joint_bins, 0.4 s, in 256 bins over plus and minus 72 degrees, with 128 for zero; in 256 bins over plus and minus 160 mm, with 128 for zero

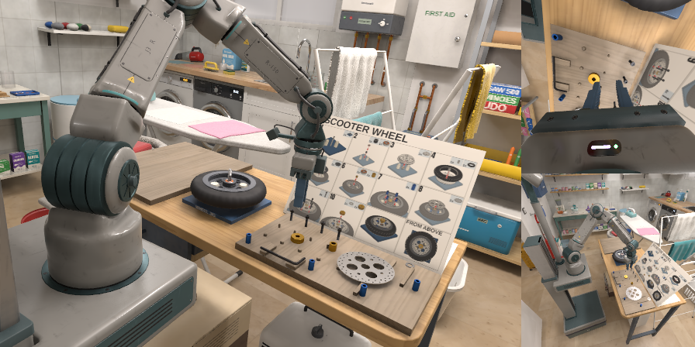R joints -22 41 -58 111 44 54 18, 496 -166 105, 0 0 -100, 97 25 0, 28. Torso joints 551. Base. Camera -304 -491 482, 82 45 -35, 51 -85 10

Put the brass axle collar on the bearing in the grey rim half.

150 138 131 121 136 130 121 66 128 128 128 128
